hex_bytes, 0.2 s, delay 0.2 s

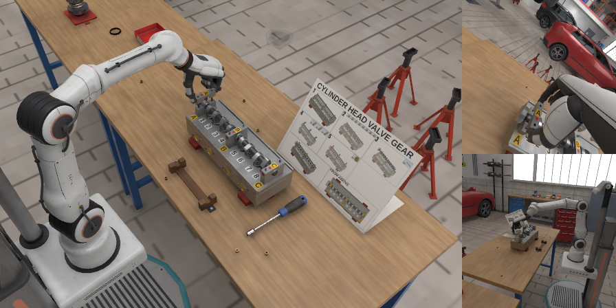R -94 991 1129, 0 100 -1, 81 0 59, 45, tips 21 21 177, 22 111 178, 9 64 89, -14 61 80, -31 60 72. Base. Camera 1178, 0 76 65, 100 0 0

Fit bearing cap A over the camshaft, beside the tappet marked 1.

7FE7FE897800800800C6E800800800800800800800800800800800800800800800800800800
